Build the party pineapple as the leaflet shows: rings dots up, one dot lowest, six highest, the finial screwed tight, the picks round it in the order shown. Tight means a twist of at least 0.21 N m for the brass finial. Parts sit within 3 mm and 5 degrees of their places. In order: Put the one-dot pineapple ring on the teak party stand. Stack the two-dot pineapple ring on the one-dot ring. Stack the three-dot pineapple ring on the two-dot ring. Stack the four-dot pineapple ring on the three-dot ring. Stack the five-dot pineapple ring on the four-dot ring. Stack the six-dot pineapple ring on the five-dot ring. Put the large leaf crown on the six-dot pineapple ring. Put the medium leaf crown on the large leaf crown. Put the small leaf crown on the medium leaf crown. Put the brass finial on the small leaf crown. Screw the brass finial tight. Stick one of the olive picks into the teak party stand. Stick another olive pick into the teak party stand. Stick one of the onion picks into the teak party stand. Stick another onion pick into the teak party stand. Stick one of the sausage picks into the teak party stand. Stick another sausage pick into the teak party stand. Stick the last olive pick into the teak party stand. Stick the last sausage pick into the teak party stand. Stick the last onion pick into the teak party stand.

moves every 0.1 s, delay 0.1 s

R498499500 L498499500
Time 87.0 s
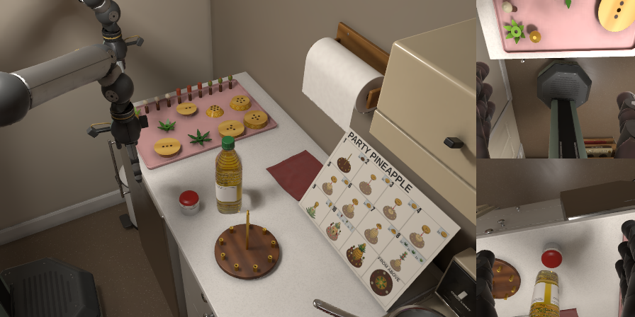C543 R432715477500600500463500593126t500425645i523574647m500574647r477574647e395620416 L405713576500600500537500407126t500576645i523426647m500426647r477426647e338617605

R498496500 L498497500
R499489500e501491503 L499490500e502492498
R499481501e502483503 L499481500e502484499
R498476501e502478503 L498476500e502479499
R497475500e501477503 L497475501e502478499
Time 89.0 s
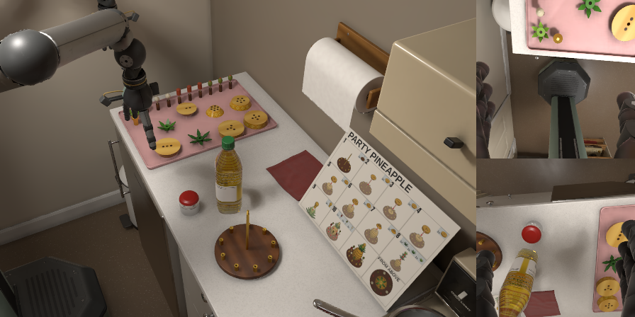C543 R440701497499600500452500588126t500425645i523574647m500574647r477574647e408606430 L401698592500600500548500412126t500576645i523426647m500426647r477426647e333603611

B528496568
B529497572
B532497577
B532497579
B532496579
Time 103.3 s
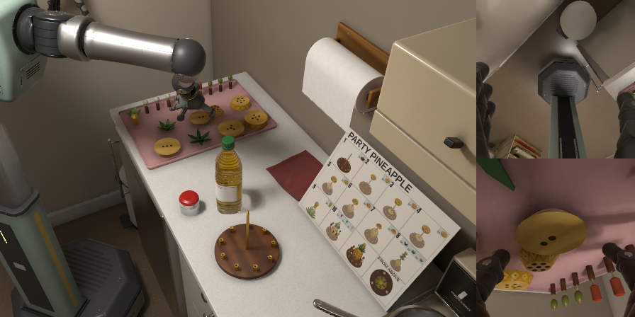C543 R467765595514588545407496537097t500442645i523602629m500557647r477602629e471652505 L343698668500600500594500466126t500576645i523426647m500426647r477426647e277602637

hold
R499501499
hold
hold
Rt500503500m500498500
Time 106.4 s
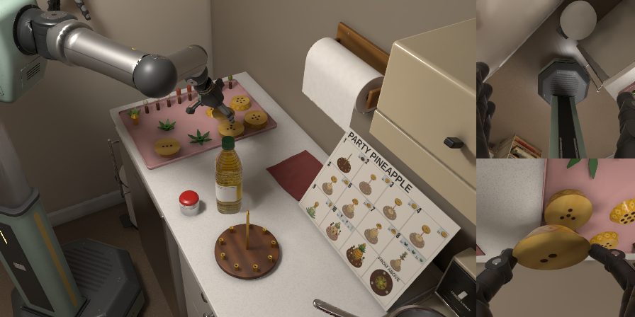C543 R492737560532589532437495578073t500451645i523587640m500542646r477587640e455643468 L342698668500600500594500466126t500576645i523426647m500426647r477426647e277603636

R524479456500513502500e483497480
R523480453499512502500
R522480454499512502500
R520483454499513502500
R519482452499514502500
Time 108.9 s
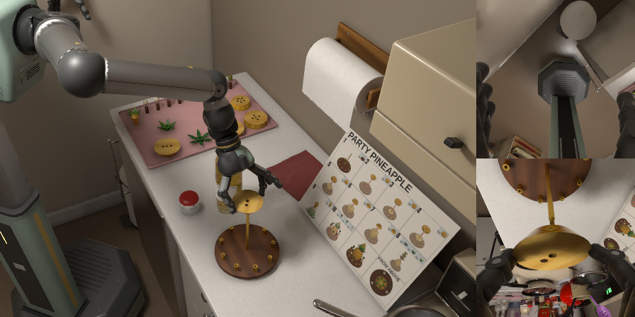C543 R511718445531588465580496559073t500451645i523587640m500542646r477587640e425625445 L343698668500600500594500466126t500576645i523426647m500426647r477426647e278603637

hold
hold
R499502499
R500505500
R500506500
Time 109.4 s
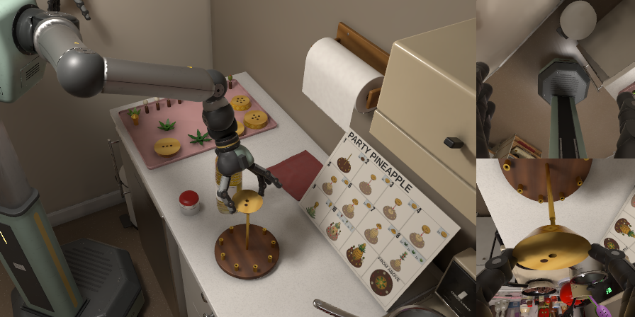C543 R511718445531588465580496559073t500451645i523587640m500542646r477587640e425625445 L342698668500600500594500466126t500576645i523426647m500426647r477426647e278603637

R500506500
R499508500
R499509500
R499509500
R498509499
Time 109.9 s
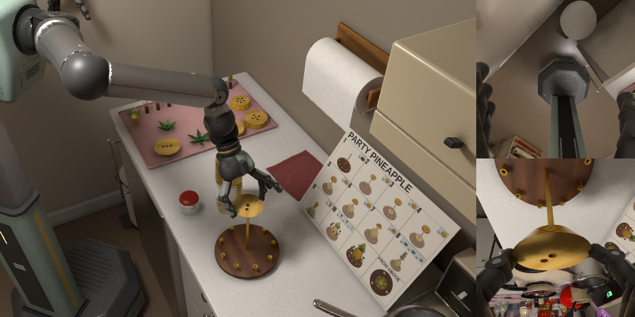C543 R511722445531588464580496559073t500451645i523587640m500542646r477587640e427627446 L343698668500600500594500466126t500576645i523426647m500426647r477426647e278603637

R498507499
R499506500
R498509500
R498514499
R499523499
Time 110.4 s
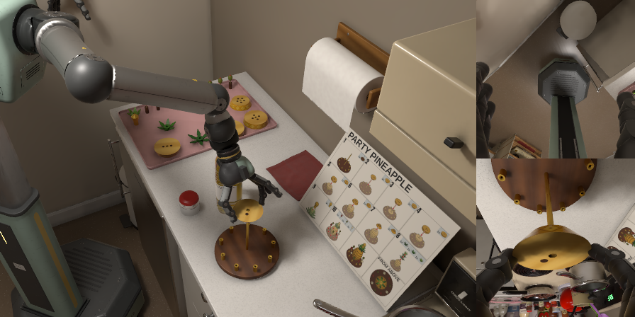C543 R511728445531588464580496559073t500451645i523587640m500542646r477587640e428629446 L342698668500600500594500466126t500576645i523426647m500426647r477426647e278603637

R499531500
R499536500
R499537500e509520504
R498537499e509522504
R498536500
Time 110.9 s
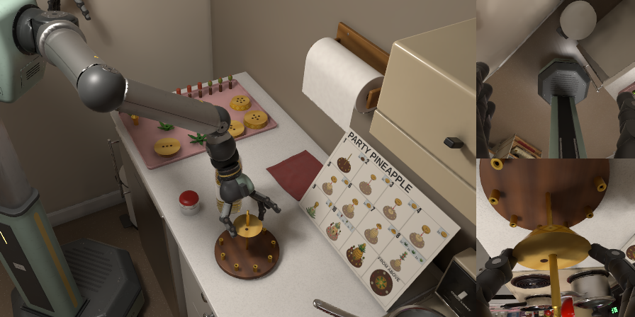C543 R511745445531588464580496559073t500451645i523587640m500542646r477587640e432637448 L343698668500600500594500466126t500576645i523426647m500426647r477426647e278603637

R498535500
R498531500
R498523500
R499516500
R499507500
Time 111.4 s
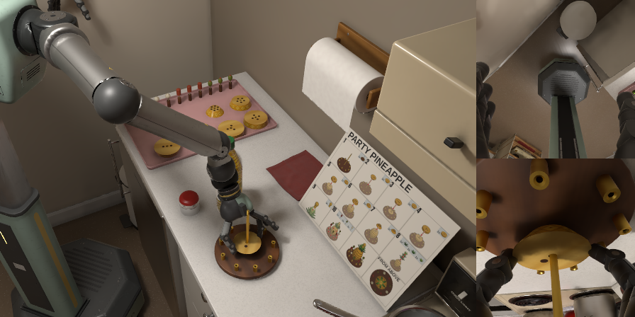C543 R511763445531588464580496559073t500451645i523587640m500542646r477587640e438647451 L343698668500600500594500466126t500576645i523426647m500426647r477426647e278603636

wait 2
R498499499t500502500m500496500
Rt500501500m500499500
Rt500499500m500501500
hold
Rt500498500m500501500
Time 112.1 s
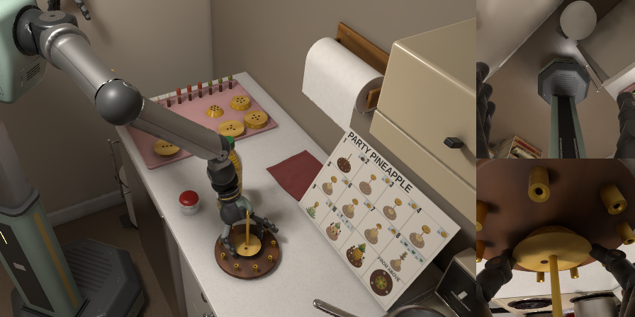C543 R511765445531588464580496559075t500450645i523587640m500543646r477587640e438648451 L343698668500600500594500466126t500576645i523426647m500426647r477426647e278603636

Rt500498500m500501500
Rt500495500i500501499m500505500r500501499
Rt500492500i500508495m500510500r500508495
Rt500491500i500511493m500512500r500511493
Rt500494500i500511492r500511492
Rt500498500i500508494r500508494
hold
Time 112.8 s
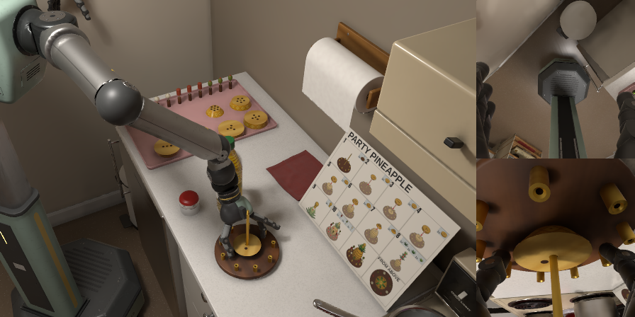C543 R511765445531588464580496559095t500441645i523597634m500555647r477597634e438648451 L343698668500600500594500466126t500576645i523426647m500426647r477426647e278603636

Ri500503497r500503497
hold
R496494500i500501499r500501499
R490484502
R479475506
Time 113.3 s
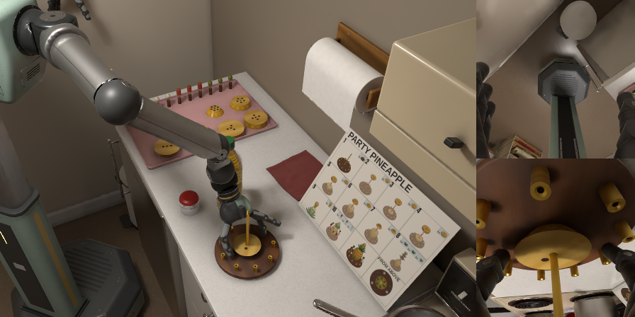C543 R511764445531588464580496559096t500442645i523602630m500556646r477602630e438647451 L343698668500600500594500466126t500576645i523426647m500426647r477426647e278603636

R468471510e477482484
R469476509
R483488504
hold
hold
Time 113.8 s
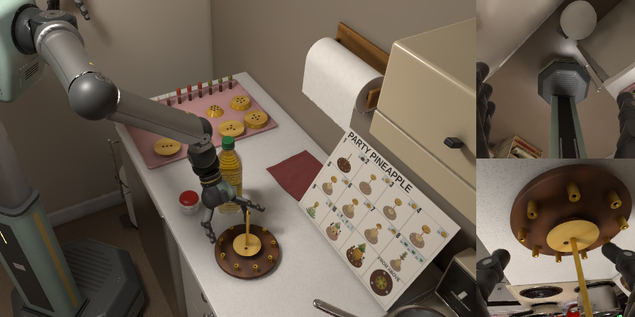C543 R499753449531588464580495559096t500442645i523602629m500556646r477602629e428639445 L342698668500600500594500466126t500576645i523426647m500426647r477426647e278602637

hold
hold
R476492498499493499500t500499500m500502500e490476497
R455487497498486498500t500495500m500505500e482452497
R447491494498479497500t500493500m500507500e480449500
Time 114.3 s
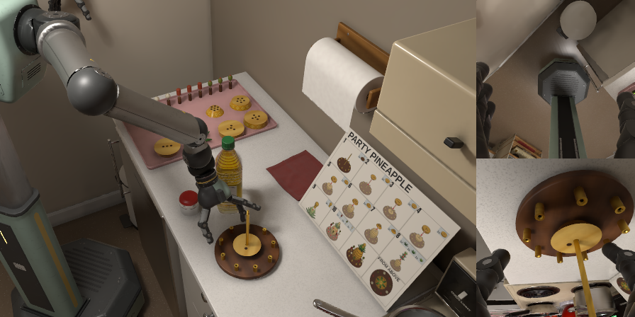C543 R494752448534588466576496565098t500441645i523602629m500557646r477602629e427636445 L343698668500600500594500466126t500576645i523426647m500426647r477426647e278603637

R450497495498472497500e477461499
R462498505498469498500e489471504
R473498516499467499500e509475513
R481499526500466500500e525481520
R486498531501467501500e531488523
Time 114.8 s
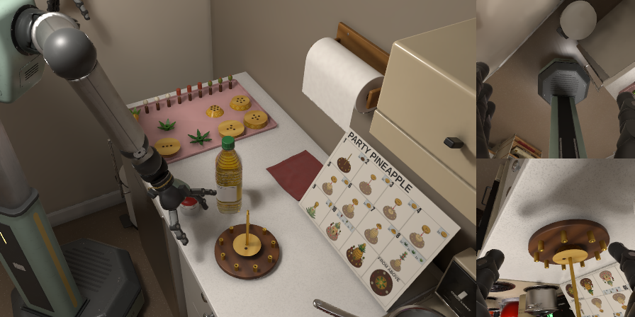C543 R473750453549586486532498595110t500435645i523602629m500563647r477602629e421615447 L342698668500600500594500466126t500576645i523426647m500426647r477426647e278603636

R487498535502467502500e523494517
R488497537502466502500e514497511
R489496538502466501500
R491496540502466501500
R493498542501467502500
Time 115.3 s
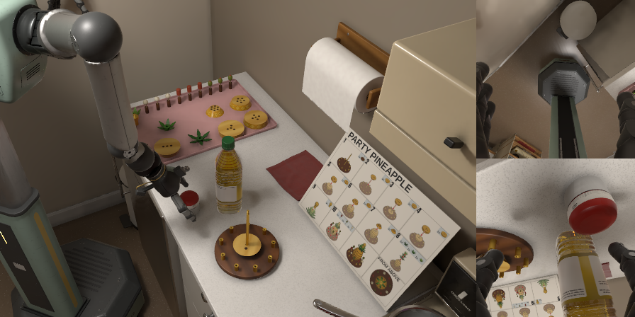C543 R468749471546588516476495597111t500435645i523602629m500563647r477602629e432611455 L343698668500600500594500466126t500576645i523426647m500426647r477426647e278603636

R493498543501467502500
R492498543501467502500
R491498543501467502500
R489499544501466501500
R487499544501467500500e515501516
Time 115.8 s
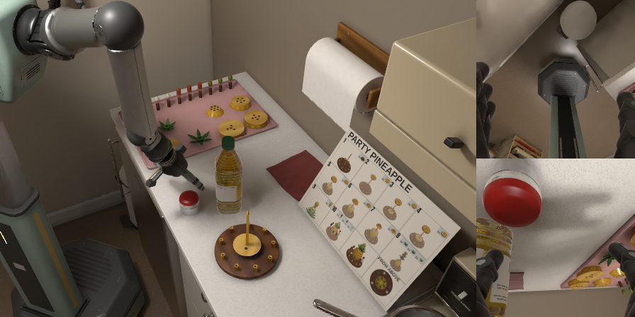C543 R463749498521589541420492559111t500435645i523602629m500563647r477602629e442609465 L343698668500600500594500466126t500576645i523426647m500426647r477426647e278603636

R486499545501467500500e514502515
R484500546501467499500
R483501546501468498500
R480502548500467497500
R479502548500467497500
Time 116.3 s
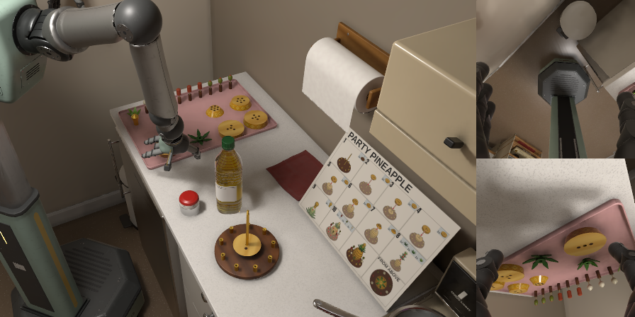C543 R454750524494588547400493500111t500435645i523602629m500563647r477602629e451610474 L342698668500600500594500466126t500576645i523426647m500426647r477426647e278603636

R479502546501468497500
R479502544501467497500
R481502541500467498500
R485504534499469500500
R489508527499472501500
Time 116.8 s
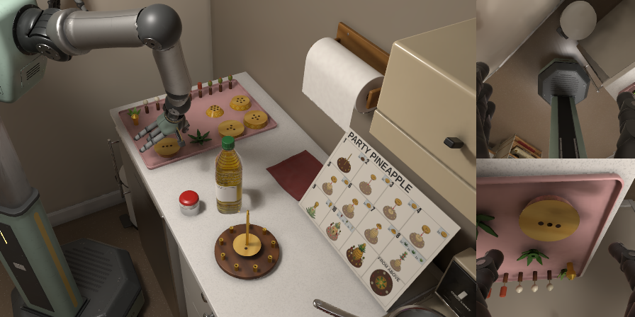C543 R443752548471588537419497442111t500435645i523602629m500563647r477602629e460619483 L342698668500600500594500466126t500576645i523426647m500426647r477426647e278603636

R494514515499482501500
R497517505499493500500
R498511500
R499503499500500500500
hold
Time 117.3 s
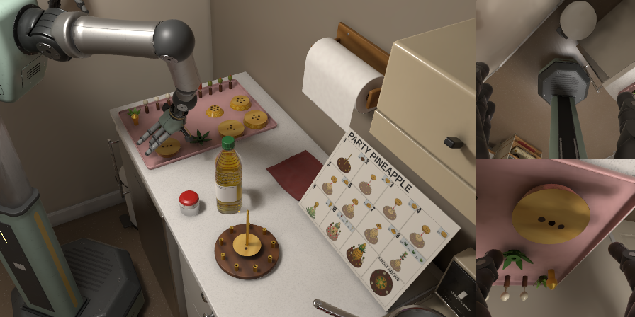C543 R441758554462588528434495425111t500435645i523602629m500563647r477602629e465631489 L343698668500600500594500466126t500576645i523426647m500426647r477426647e277603636

hold
hold
hold
hold
R499499499
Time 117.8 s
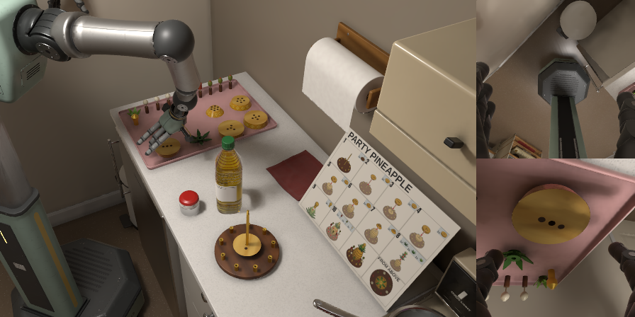C543 R441758554462588528434495425111t500435645i523602629m500563647r477602629e465631489 L343698668500600500594500466126t500576645i523426647m500426647r477426647e277603636

R499499499
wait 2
R499506499
R500514499
R500519499
R500520499
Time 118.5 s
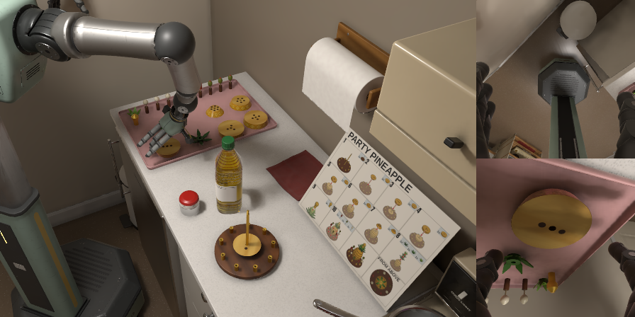C543 R441761553462588528434495425111t500435645i523602629m500563647r477602629e466633490 L342698668500600500594500466126t500576645i523426647m500426647r477426647e277603636

R500517499
R499512499
R498506499
hold
hold
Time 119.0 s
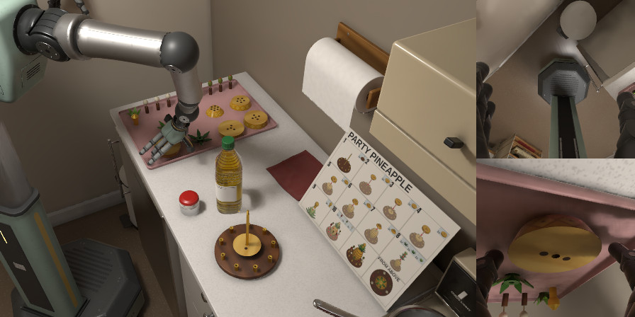C543 R442769553462588528434495425111t500435645i523602629m500563647r477602629e467640492 L343698668500600500594500466126t500576645i523426647m500426647r477426647e277603636

Rt500503500m500498500
Rt500506500m500494500
Rt500509500m500491500
Rt500510500m500490500
Rt500508500m500489500
Rt500506500m500489500
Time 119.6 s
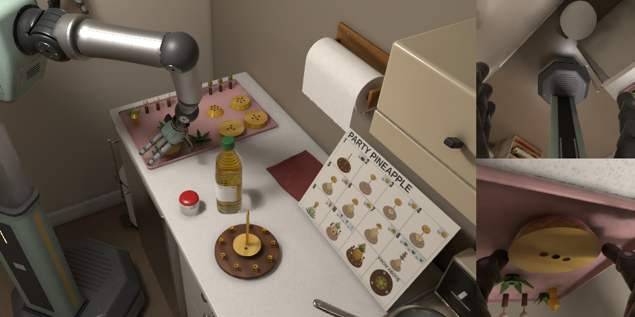C543 R442770553462588528434495425095t500442645i523602629m500555646r477602629e467640492 L343698668500600500594500466126t500576645i523426647m500426647r477426647e277603636

Rm500495500
Rt500497500i500499501m500495500r500499501
Rt500501501i500494505m500490501r500494505
Rt500503501
Rt500509500i500494505m500488500r500494505
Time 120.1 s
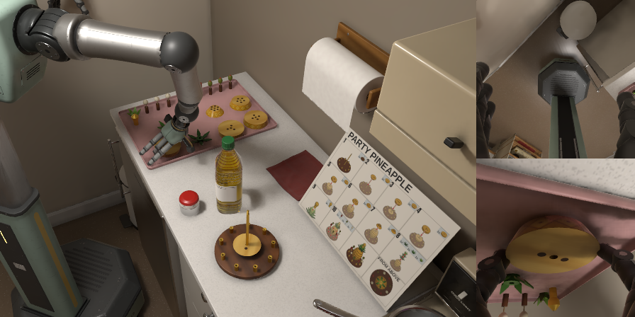C543 R442770553462588528434495425089t500443645i523601631m500549647r477601631e467640492 L343698668500600500594500466126t500576645i523426647m500426647r477426647e277603636

Rt500510500i500494505r500494505
Ri500493505r500493505
Rt500507500i500493505r500493505
Ri500494504m500488499r500494504
R499497500i500494504r500494503
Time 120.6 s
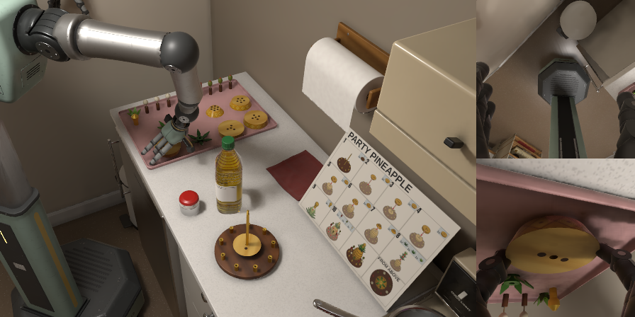C543 R442770553462588528434495425086t500445645i523591639m500549647r477591639e467640492 L343698668500600500594500466126t500576645i523426647m500426647r477426647e277603636

R499487500
R500477497500502500500t500507501r500496502
R506474485500510501500r500495503e492470487
R513477471499520503500i500500499r500494503e488466483
R519484461498527505500e486470482
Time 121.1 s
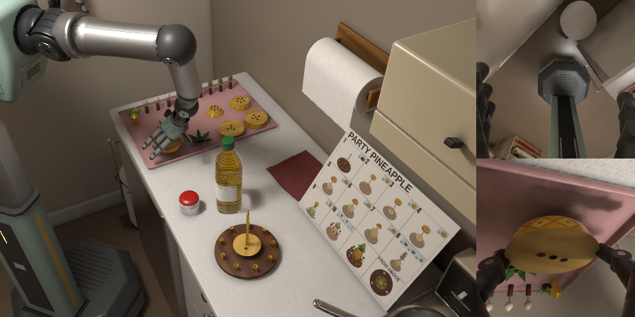C543 R443762551464588530429495430086t500444645i523585642m500548646r477583643e466632489 L343698668500600500594500466126t500576645i523426647m500426647r477426647e277602636

R522491456498531505500i500499500m500489500r500498501e487475486
R522492454499533504500i500495502r500498500
R520490453499533503500
R516488454499532502500i500495502r500499500
R514486453499533501500
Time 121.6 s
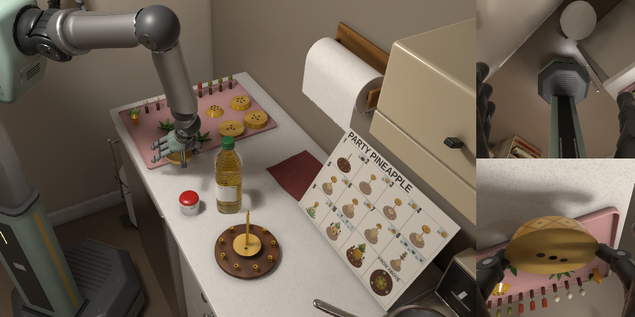C543 R455756528479587544403486480085t500445645i523581644m500548646r477577645e458618481 L343698668500600500594500466126t500576645i523426647m500426647r477426647e277603636

R511483454499533500500
R510482453498533499500
R509481453498533498500e476482481
R508480453499533498500e473482480
R508479454499532498500e472482482
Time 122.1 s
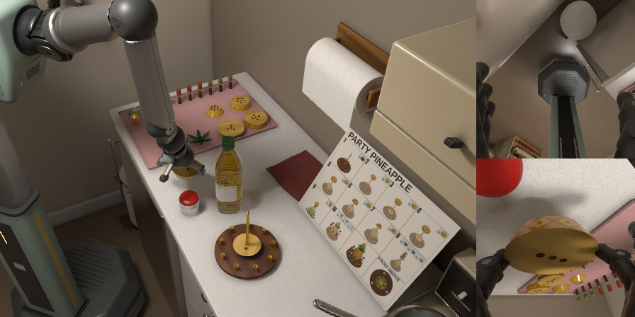C543 R463747503508589545410487542085t500445645i523579644m500548647r477578645e447607472 L342698668500600500594500466126t500576645i523426647m500426647r477426647e277603636

R508479454498533498500
R509478454498533497500
R511478455498532497500e488482504
R513478455498532498500e505484519
R515478456498532498500e514486527
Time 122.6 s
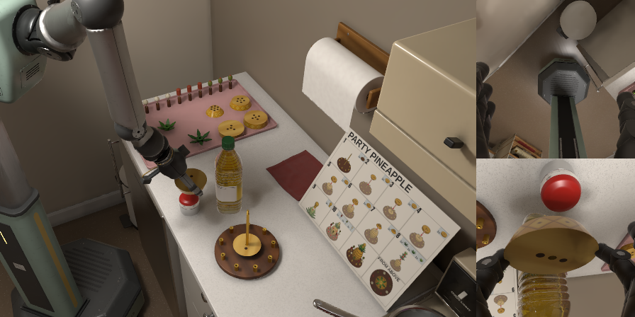C543 R469736478537589528451493587085t500445645i523578644m500548647r477578645e434597466 L342698668500600500594500466126t500576645i523426647m500426647r477426647e278603636

R517477458498532497500e515488528
R518477459499532496500e514489528
R520476458499532497500e510489527
R523477461499532497500e504488523
R528477465499533498500e501487521
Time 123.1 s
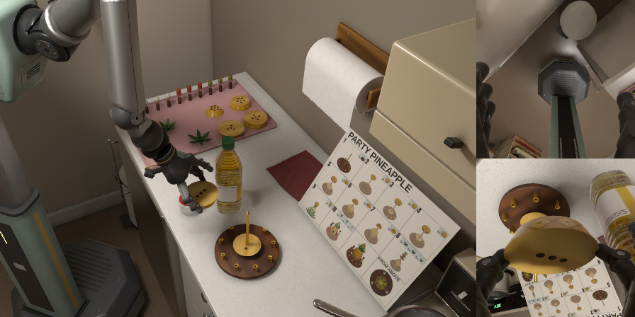C543 R480724454549587499508496600085t500445645i523578644m500548647r477578645e441590481 L343698668500600500594500466126t500576645i523426647m500426647r477426647e278603636

R533478471500533499500
R540481481500533500500
R546485490501532501500
R549490497502531502500
R545496501503528502500
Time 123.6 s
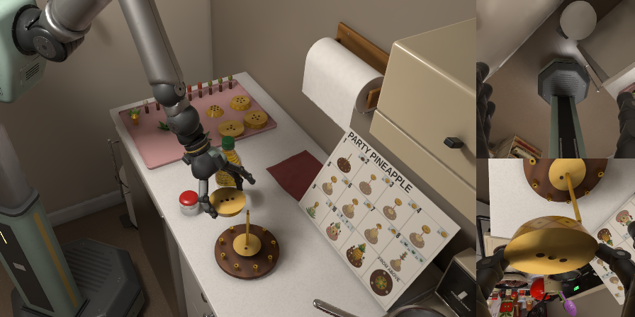C543 R500713441541586471564496577085t500445645i523578644m500548647r477578645e443586492 L342698668500600500594500466126t500576645i523426647m500426647r477426647e278603636

R527506502502517501500
R511513501501507500500
R500511499500502500500
hold
hold
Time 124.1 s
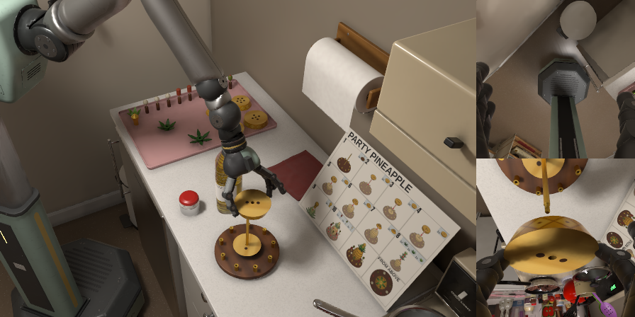C543 R514717441529588463583496556085t500445645i523578644m500548647r477578645e450593493 L343698668500600500594500466126t500576645i523426647m500426647r477426647e277603636

hold
R499500501
R498502502
R496504504
R494504505
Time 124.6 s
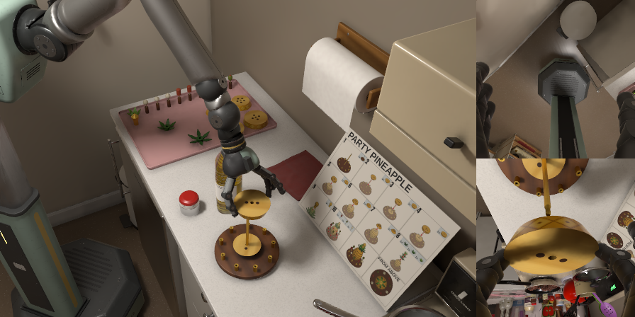C543 R513718442530588463583496556085t500445645i523578644m500548647r477578645e451593493 L343698668500600500594500466126t500576645i523426647m500426647r477426647e277603636

R494503506
R495502506
R496503504
R496504502
R497504501
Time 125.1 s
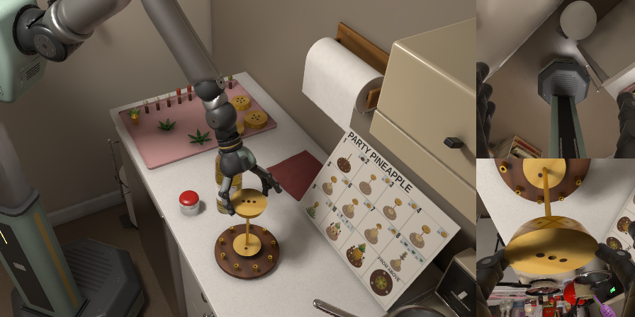C543 R511720445530588463583496556085t500445645i523578644m500548647r477578645e451594494 L342698668500600500594500466126t500576645i523426647m500426647r477426647e277603636

R499504500
R499506499
R498508499
R498509500
R499509500e507509502
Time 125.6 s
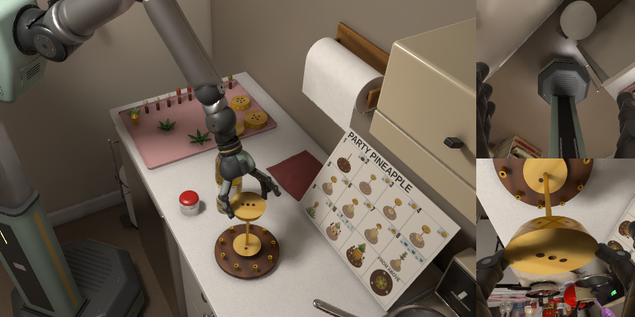C543 R511724445530588463583496556085t500445645i523578644m500548647r477578645e453596493 L343698668500600500594500466126t500576645i523426647m500426647r477426647e277603636

R499508500
R498507499
R498511499
R498518499
R499527499
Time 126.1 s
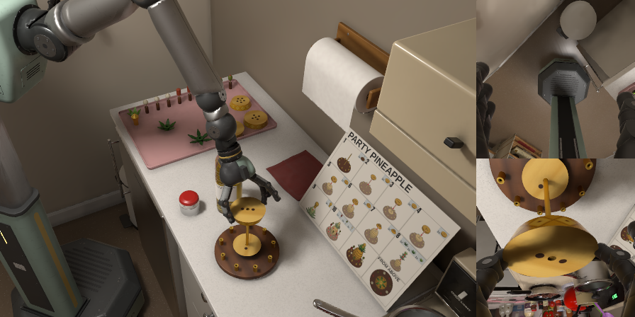C543 R511729445530588463583496556085t500445645i523578644m500547647r477578645e455600493 L343698668500600500594500466126t500576645i523426647m500426647r477426647e277603636

R499534500
R499538500
R498539500
R498537500
R499533500
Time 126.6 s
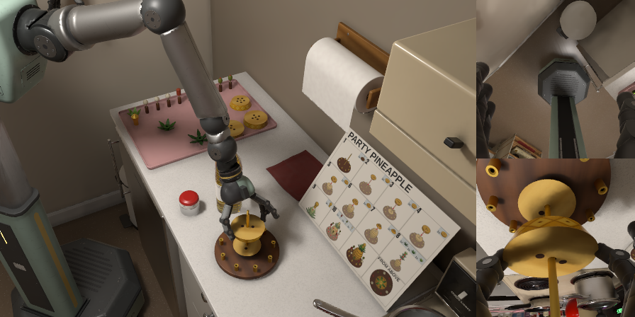C543 R511748445529588463583496556084t500445645i523578644m500547647r477578645e462615490 L343698668500600500594500466126t500576645i523426647m500426647r477426647e277603636

R499525500
R499516500
R498507500
hold
R499499500
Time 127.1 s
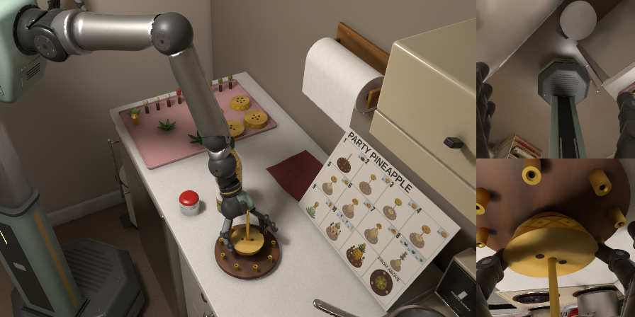C543 R511761445530588463583496556084t500445645i523578644m500547647r477578645e465627490 L343698668500600500594500466126t500576645i523426647m500426647r477426647e277603636

hold
Rt500506501m500493500
Rt500502500m500498500
Rt500499500m500501500
hold
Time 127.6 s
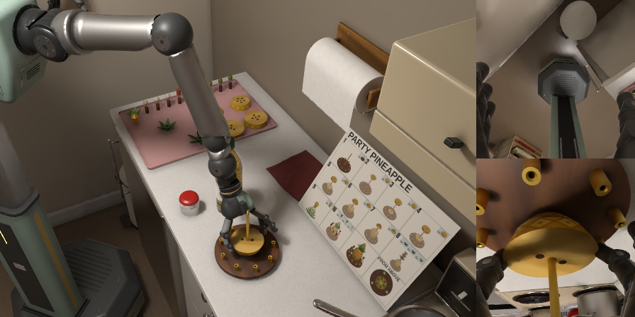C543 R511761445530588463583496556085t500444645i523578644m500547647r477578645e465627490 L343698668500600500594500466126t500576645i523426647m500426647r477426647e277603636

Rt500499500m500501500
Rm500501500
Rt500497501m500503500
Rt500493501i500508496m500509500r500508496
Rt500486501i500513493m500515500r500514493
